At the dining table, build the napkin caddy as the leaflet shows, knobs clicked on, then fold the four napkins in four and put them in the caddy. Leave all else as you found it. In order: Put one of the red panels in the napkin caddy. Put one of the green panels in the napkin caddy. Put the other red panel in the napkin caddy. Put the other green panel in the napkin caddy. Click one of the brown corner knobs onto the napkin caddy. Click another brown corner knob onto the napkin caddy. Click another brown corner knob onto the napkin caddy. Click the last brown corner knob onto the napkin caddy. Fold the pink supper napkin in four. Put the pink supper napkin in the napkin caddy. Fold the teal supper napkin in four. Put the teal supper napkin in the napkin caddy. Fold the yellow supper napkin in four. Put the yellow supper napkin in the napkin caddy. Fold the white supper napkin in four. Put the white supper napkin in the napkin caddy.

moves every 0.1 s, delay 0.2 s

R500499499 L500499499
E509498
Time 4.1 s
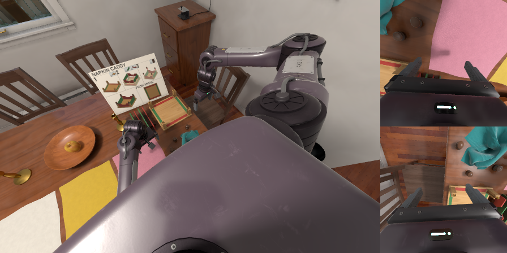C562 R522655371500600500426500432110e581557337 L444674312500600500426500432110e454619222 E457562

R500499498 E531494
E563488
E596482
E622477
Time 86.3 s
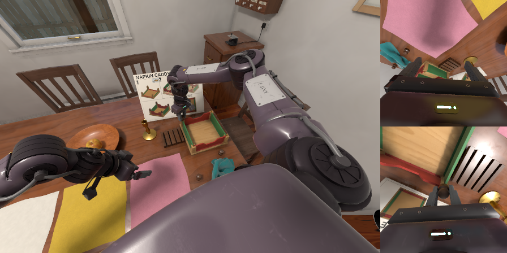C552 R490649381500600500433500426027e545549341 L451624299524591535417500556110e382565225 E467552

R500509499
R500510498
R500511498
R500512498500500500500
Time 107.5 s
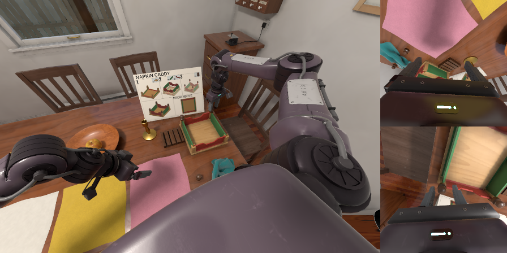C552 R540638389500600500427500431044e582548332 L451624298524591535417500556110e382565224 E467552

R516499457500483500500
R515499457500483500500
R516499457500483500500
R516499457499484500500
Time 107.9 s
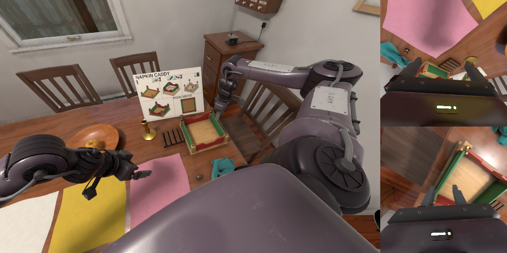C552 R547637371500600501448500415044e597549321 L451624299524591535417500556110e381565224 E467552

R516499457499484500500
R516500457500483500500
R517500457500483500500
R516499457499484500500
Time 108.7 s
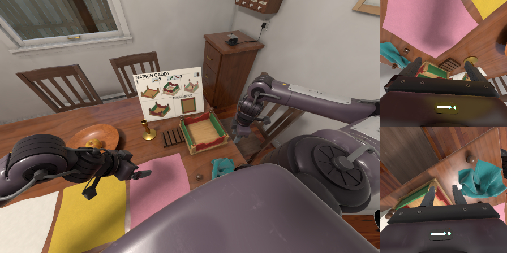C552 R561638334499600500497500400044e618553290 L451624299524591535417500556110e381565224 E467552

R516500459499484500500e507475463
R515503462500484500500e503477465
R511511471500489500500
R507519481500494500500
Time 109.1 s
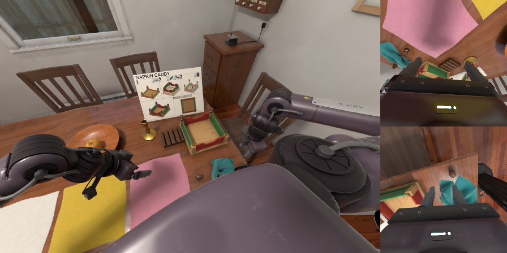C552 R568638317500600500522500402044e621542273 L451624299524591535417500556110e381565225 E467552

R503525492
R501527497
R500526499
R500523498e499507514
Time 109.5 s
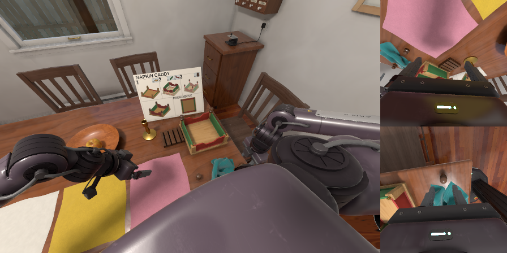C552 R570649312500600500527500404044e621541274 L451624299524591535417500556110e381565225 E467552

R500516498
R500509499
R500504499
hold
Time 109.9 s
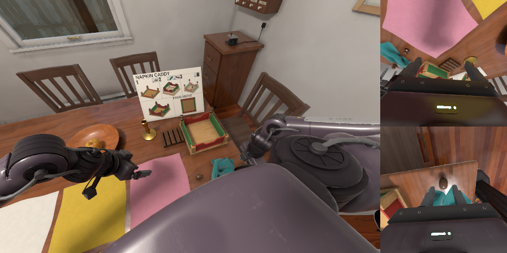C552 R570657312500600500527500404044e620543278 L451624299524591535417500556110e381565225 E467552

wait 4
R499499500
hold
R499500499
hold
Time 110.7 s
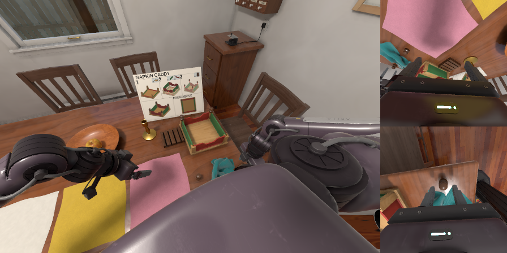C552 R570657312500600500527500404044e620543279 L451624299524591535417500556110e381565225 E467552

hold
R500501499
R500503499
R500506499
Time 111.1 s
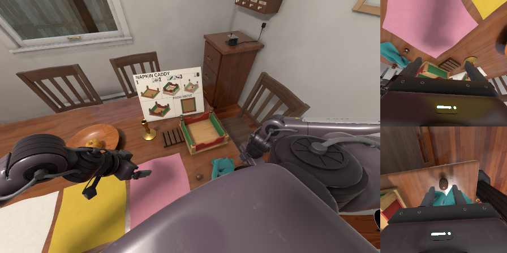C552 R570657312500600500527500404044e620543279 L451624299524591535417500556110e381565225 E467552

R501509498500499500500
R501511498
R500512499
R500511498
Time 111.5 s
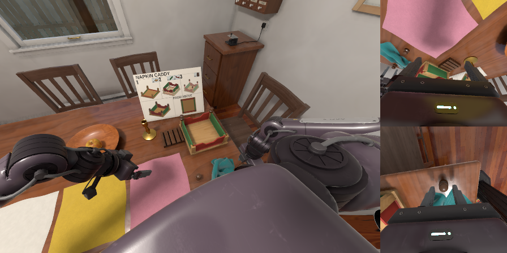C552 R570661312500600500528500404044e620544282 L451624299524591535417500556110e381565225 E467552

R500510498
R500507499500500501500
R499504499
R500502499
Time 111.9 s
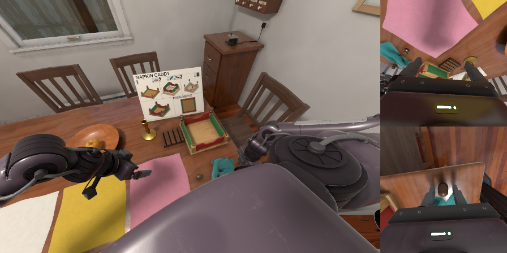C552 R570666312500600500528500404044e619545286 L451624299524591535417500556110e381565225 E467552

hold
R500499499
R500499499500500500460
R500499499500500500460
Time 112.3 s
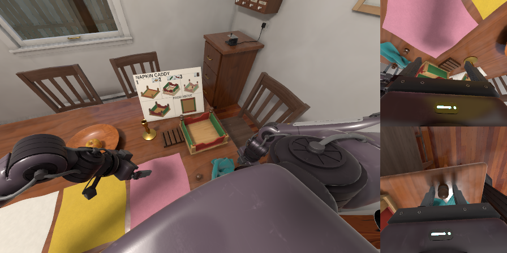C552 R570667312499600500528500404044e619545286 L451624299524591535417500556110e381565225 E467552

R500499499500500500460
hold
R500499499500500500467
hold
hold
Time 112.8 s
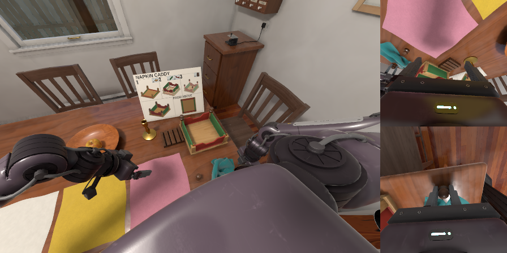C552 R570667312499600499528500404026e619545286 L451624299524591535417500556110e381565225 E467552

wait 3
R499494499
R499487499
R500476498e504497482
R500466498e505494474
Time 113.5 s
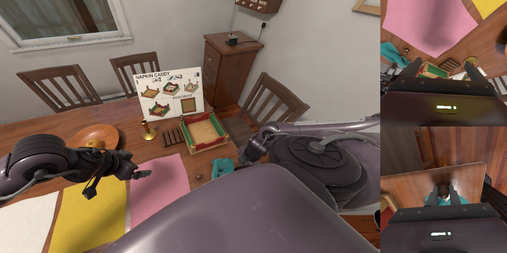C552 R570664312499600499528500404026e619544284 L451624299524591535417500556110e381565224 E467552

R499461499e504495474
R499460500500501499500
R496465507500503499500
R493472516500507500500
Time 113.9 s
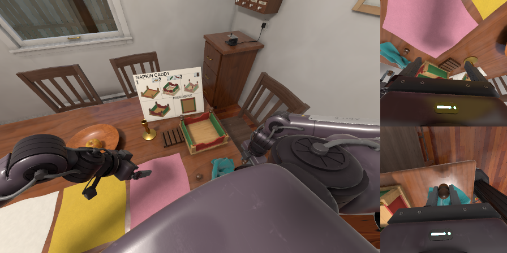C552 R570648312500600500527500404026e621542273 L451624299524591535417500556110e381565225 E467552

R488483525500511500500
R486493531500514500500
R484498534500515500500
R484499534500515500500
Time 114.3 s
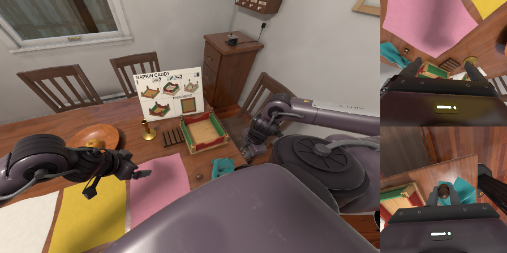C552 R566640323500600500512500401026e620544281 L451624299524591535417500556110e381565225 E467552

R484499534501515499500
R484499534501516499500
R484499535501516500500
R485500533501515500500
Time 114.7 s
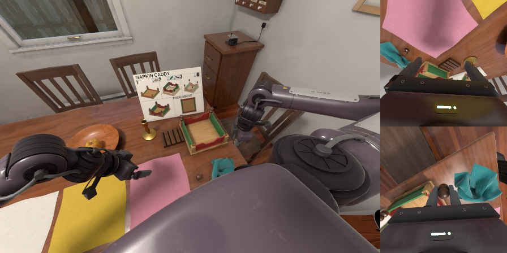C552 R559640338500600500488500401026e615548297 L451624299524591535417500556110e381565224 E467552

R489503524500511500500
R493506514500506500500
R497508505501503500500
R499508500
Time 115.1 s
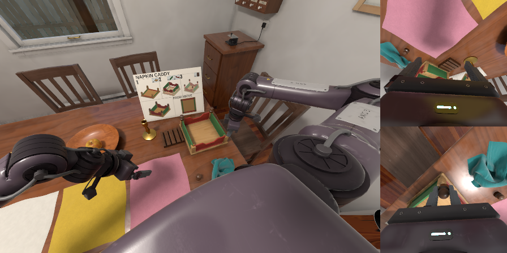C552 R554642350500600500471500404026e609551307 L451624299524591535417500556110e381565224 E467552

R500505499
R500503499
hold
hold
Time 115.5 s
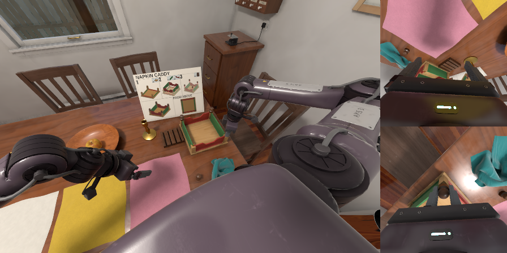C552 R553645350500600501470501404026e609551308 L451624299524591535417500556110e381565224 E467552

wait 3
R500500499
hold
R499500499499500500500
R499501499
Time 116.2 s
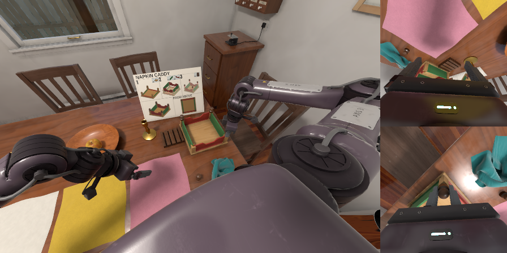C552 R554645350500600501470501404026e609551308 L451624299524591535417500556110e381565224 E467552

hold
R500501498
R500502498
R500502499
